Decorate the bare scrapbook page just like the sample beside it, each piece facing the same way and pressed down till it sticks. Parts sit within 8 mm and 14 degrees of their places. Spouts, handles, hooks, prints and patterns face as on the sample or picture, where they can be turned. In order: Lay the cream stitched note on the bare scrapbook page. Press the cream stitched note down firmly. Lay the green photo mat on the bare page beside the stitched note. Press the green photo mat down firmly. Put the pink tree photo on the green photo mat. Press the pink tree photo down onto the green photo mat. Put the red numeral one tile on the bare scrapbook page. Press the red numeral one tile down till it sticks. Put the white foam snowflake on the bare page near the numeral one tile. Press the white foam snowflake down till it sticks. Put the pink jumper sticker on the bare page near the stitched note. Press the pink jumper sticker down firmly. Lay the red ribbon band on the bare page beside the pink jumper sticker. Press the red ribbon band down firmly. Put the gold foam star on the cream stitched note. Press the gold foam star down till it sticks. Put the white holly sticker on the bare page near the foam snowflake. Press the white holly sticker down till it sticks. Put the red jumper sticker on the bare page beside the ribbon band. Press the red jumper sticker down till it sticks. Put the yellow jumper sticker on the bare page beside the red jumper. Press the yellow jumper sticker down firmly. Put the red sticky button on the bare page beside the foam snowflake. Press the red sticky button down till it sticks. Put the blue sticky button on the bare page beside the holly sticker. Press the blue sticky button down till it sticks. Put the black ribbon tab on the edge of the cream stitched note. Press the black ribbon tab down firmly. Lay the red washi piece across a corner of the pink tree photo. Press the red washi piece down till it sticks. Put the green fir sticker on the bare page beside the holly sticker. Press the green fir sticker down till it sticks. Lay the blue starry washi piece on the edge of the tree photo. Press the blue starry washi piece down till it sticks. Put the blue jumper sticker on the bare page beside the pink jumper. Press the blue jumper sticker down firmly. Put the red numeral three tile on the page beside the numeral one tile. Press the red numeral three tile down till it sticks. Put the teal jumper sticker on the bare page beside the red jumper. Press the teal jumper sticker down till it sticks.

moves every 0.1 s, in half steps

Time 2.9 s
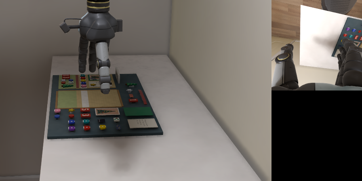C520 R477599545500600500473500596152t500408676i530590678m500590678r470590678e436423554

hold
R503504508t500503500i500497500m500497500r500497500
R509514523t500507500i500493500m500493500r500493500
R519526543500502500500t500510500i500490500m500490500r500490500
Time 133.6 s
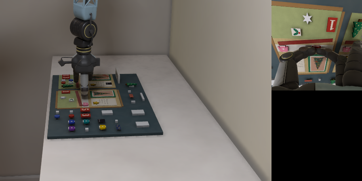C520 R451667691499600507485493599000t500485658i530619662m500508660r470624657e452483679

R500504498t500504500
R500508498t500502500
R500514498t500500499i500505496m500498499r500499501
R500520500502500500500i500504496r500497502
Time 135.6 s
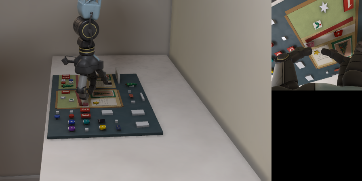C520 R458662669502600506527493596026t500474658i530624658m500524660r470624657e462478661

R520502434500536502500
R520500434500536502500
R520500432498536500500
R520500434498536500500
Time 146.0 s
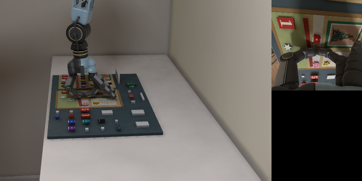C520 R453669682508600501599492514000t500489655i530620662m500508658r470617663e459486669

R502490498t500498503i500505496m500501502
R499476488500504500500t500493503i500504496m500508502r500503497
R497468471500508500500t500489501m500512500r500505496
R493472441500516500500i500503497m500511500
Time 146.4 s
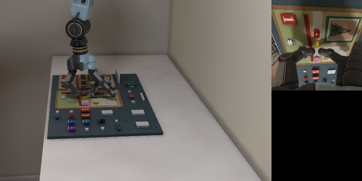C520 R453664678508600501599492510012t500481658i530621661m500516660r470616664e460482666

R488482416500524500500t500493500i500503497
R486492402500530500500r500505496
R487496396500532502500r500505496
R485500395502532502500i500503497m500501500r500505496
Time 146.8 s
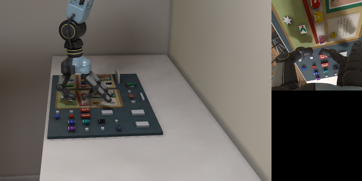C520 R450662656507600499599493487021t500476658i530620661m500521660r470622660e470482644

R485502395502530502500r500503497
R486502398500528502500i500503497e528518370
R487502408500526502500i500503497e519516381
R490508432500522500500i500503497e511518411
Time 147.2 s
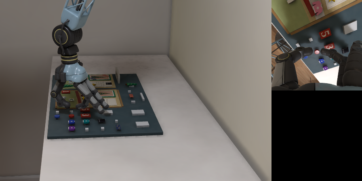C520 R447663635506600498594494467022t500476658i530618663m500522660r470624657e476485616

R493512455500514500500i500506494
R497508479
hold
R500500500
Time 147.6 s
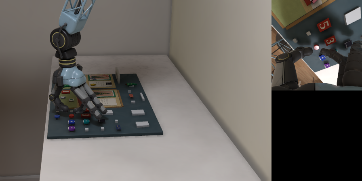C520 R446664631506600498593494463022t500476658i530619662m500522660r470624657e477488608

hold
hold
hold
R500506500
R500512498
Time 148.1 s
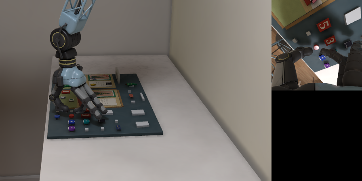C520 R446665631506600498593494463022t500476658i530619662m500522660r470624657e477488608

R500514498
R500514498
hold
hold
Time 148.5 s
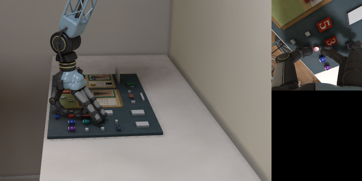C520 R446667631506600498593494463022t500476658i530619662m500522660r470624657e477491608

R500500502500502500500t500502500m500498500
Rt500505500m500495500
R500500500m500495500
Rt500504500m500495500
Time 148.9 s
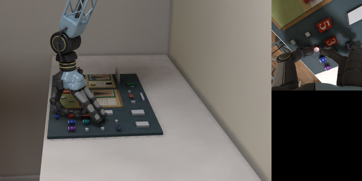C520 R446667631506600498593494463015t500479658i530619662m500518660r470624657e477491608

Rt500503500m500495500
Rt500498500m500495500
Rt500499499m500499499
Rt500501499i500504497m500498498r500497503
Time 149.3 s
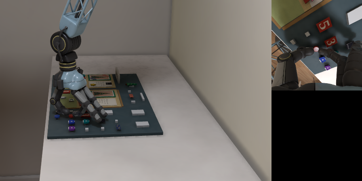C520 R446667631506600498593494463012t500479658i530619662m500515661r470624657e477491608

Ri500502498r500493506
Ri500500499m500497499
Rt500502499i500498501r500496503
Ri500494504r500496503
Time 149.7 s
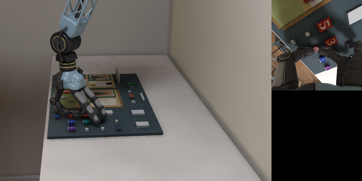C520 R446667631506600498593494463012t500480658i530619661m500515660r470618663e477491608

Rr500496503
Rr500496503
R500498500
R500492500
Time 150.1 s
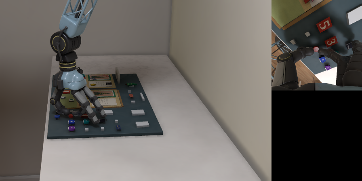C520 R446667631506600498593494463012t500480658i530614665m500515660r470614666e477491608

R497484506i500499501
R494478513
R487480537
R480486562
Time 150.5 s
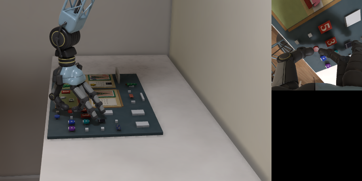C520 R445663634506600498592494462012t500480658i530613666m500515660r470614666e477487612

R474494583
R468498595
R466500597e487508587
R468500595
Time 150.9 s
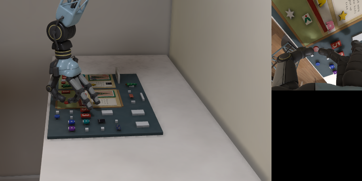C520 R439663651506600498593494463012t500480658i530613666m500515660r470614666e475488630

R471504589
R474508581
R481514558
R488518533
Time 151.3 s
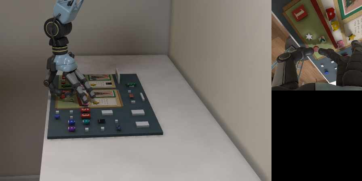C520 R433664671506600497592494463012t500480658i530613666m500515660r470614666e470491647

R496512514
hold
hold
hold
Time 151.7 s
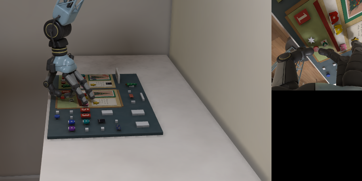C520 R432666673506600498593494463012t500480658i530613666m500515660r470614666e470492648

R500506498m500498499
R500512498i500501500r500501499
R500514498i500502499
R500512498t500501500m500499500
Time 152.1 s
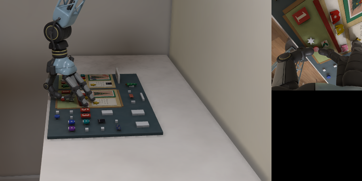C520 R432668673506600498593494463012t500480658i530615665m500515660r470614665e470494648

Ri500499500
R500502500t500499500m500501500r500499501
hold
Rt500498500m500502500
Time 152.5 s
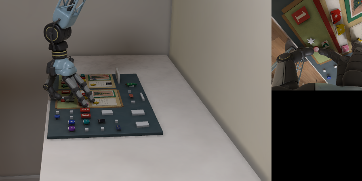C520 R432669672506600498593494463014t500479658i530614665m500516660r470614666e470495648

Rt500498500m500502500
Rt500497500m500503500
Rt500498500
Rt500499500
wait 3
R500494500
R500490500t500503500i500511492m500498500r500511491
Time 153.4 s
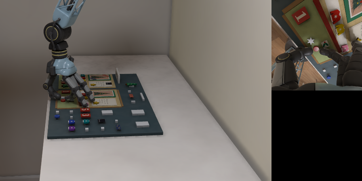C520 R432668673506600498593494463018t500477658i530614665m500518660r470614666e470495648

R498490500500498498500t500506500m500494500
R496494501498498498500t500506500
R498498502498500498500t500505500i500502498m500494500
R498502500t500504500m500494500
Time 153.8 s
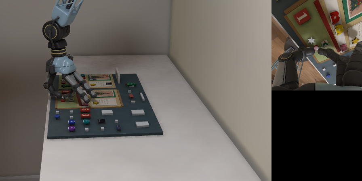C520 R432667673507600497593492463006t500483658i530624658m500512661r470624657e470494649

Rt500504500m500494500
R500502498t500504500
R500502500t500504500
R500504500t500505500
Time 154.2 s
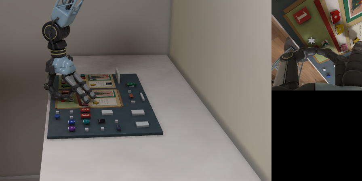C520 R432668673507600497593492463000t500487658i530622660m500508661r470624657e470494649

R500510500t500505499m500499499e502510496
R500514500t500500499i500502498m500498499r500499501e503518494
R500520500t500499500r500498502
R500526500t500499500i500501499r500497502
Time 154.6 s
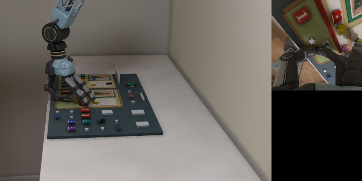C520 R432669673507600497593492463000t500488656i530621661m500508658r470623658e470496648

R500524500r500497502
R500524500
hold
hold
R502508500t500499503i500504497m500498502
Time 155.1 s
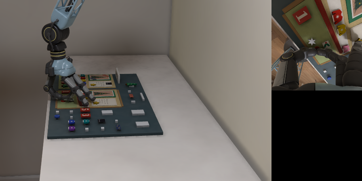C520 R432669673508600497593492463000t500488655i530620661m500508658r470620660e470497648

R502494498t500498503i500505496m500501503r500502499
R501480492500502500500t500493502m500508502r500504497
R502468480500506500500t500489501m500513501
R501470456500516500500i500502498m500512500
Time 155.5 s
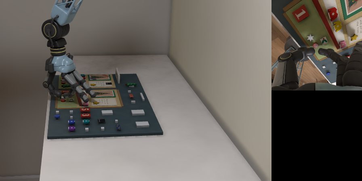C520 R432664670508600497591492460013t500481657i530623659m500517660r470624658e471493646

R502480432500524502500m500507500r500501499
R505490414502530502500
R504496406502532500500e527514376
R502500403500532500500e522518370
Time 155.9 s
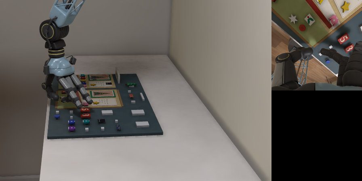C520 R433662651506600496580493440021t500477657i530623659m500521660r470624657e476493625

R502500403500532502500e514512373
R501502409500532502500
R502504420500528500500
R503508440500520500500
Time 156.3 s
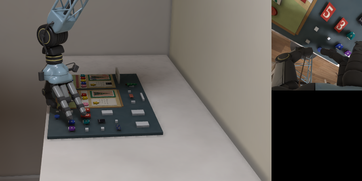C520 R433663632504600495565494424021t500476658i530623659m500521660r470624657e478496599

R502510464500512500500
R500508484500506500500
hold
hold
hold
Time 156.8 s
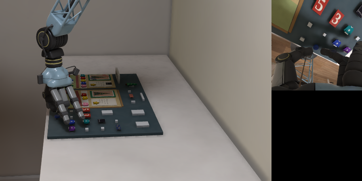C520 R433664629504600495562494422021t500476658i530623659m500521660r470624657e477497593

R500506500
R500512502
R500514502
R500514500
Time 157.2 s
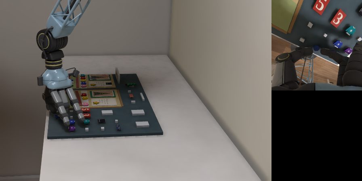C520 R433666629504600495562494422021t500476658i530623659m500521660r470624657e477499593

hold
hold
Rt500503500i500502498m500498500
Rt500506500m500495500
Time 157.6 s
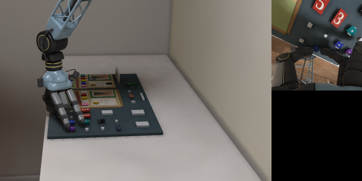C520 R433667629504600495562494422019t500478658i530623659m500520660r470624657e477500593

hold
Rm500495500
Rt500498500m500495500
Rt500498500m500495500
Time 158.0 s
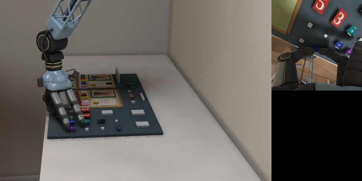C520 R433667629504600495562494422012t500481658i530622659m500516660r470624657e477500593

Rt500500499i500502498m500498498r500499501
Ri500499500r500495505
Rt500503499i500498501m500498498r500493506
Ri500499501r500493505
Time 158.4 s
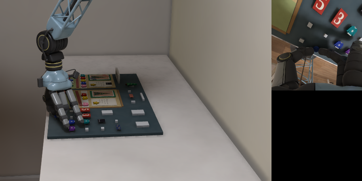C520 R433667629504600495562494422012t500480658i530617664m500515660r470619662e477500593

Ri500501499r500496503
Rr500496503
hold
Ri500498502m500497499r500497502
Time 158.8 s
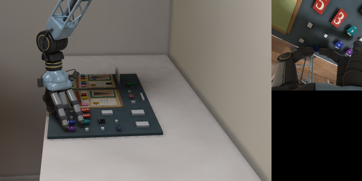C520 R433667629504600495562494422012t500480658i530618662m500515660r470614665e477500593

Ri500496503
Ri500497502
R500498500
R500492500i500499501
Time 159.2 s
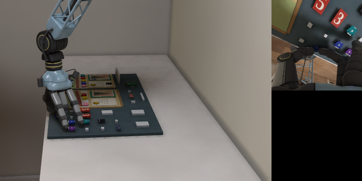C520 R433667629504600495562494422012t500480658i530615665m500515660r470613666e477500593

R500484504
R502480512
R506480537i500501499
R506486563
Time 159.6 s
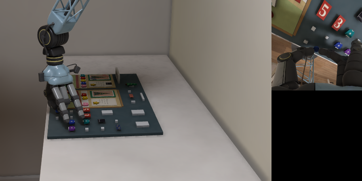C520 R434663634504600495562494422012t500480658i530614666m500515660r470613666e478496597

R508492584e501494577
R511498594i500499500
R512498598
R512498598
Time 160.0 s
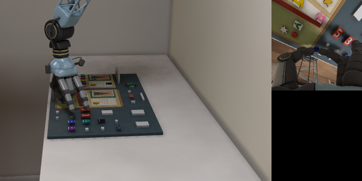C520 R436662655504600495562494422012t500480658i530614665m500515660r470613666e477495615

R510500598e489492589
R510502598e486500583
R511504592e485502575
R510508580e486504561
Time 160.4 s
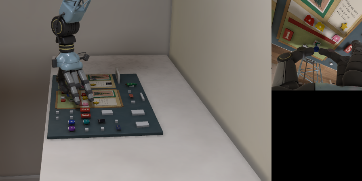C520 R438663673504600495562494422011t500480658i530614665m500515660r470613666e474494634

R507512557
R504518533
R503512512
hold
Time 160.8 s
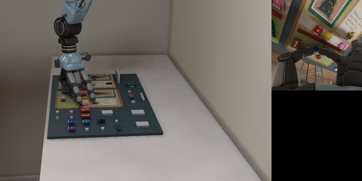C520 R439666682504600495562494422011t500480658i530614665m500515660r470613666e473496641

R500500498
hold
hold
R500506500m500498499
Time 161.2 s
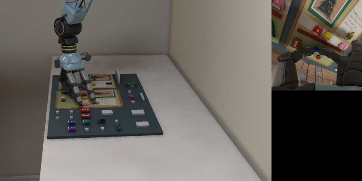C520 R439666682504600495562494422011t500480658i530614665m500515660r470613666e473497641

R500512498i500501500r500501499
R500514498i500502499r500502498
R500510500t500501500m500499500r500502499
R500506500i500499500r500500501
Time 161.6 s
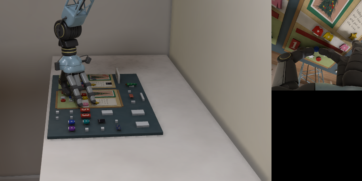C520 R439668682504600495562494422012t500481658i530615665m500516660r470615664e473499641

Rt500499500m500501500r500498501
hold
Rt500498500m500501500
Rt500497500i500505497m500504500r500506496
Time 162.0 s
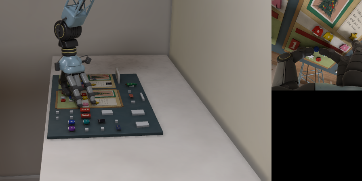C520 R439669682504600495562494422013t500480658i530614665m500516660r470613666e473499641

Rt500498500i500507495r500507495
Ri500508494r500508494
Rr500506495
Ri500504497r500505496
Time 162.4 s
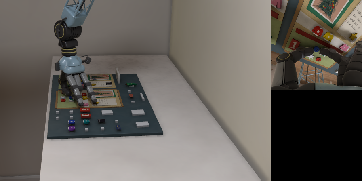C520 R439669682504600495562494422018t500478658i530623659m500520661r470622659e473499641

Ri500502498
hold
hold
R500494500
R500490500t500502500m500498499
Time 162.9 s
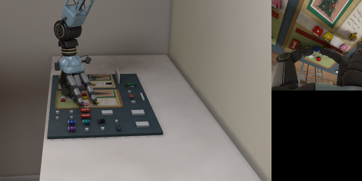C520 R439668682504600495562494422019t500478658i530624657m500520661r470624657e473499641

R500492500498500500500t500505500m500494499
R500494500m500495500
R500498500498500498500t500504500m500495500
R500502500t500504500m500495500
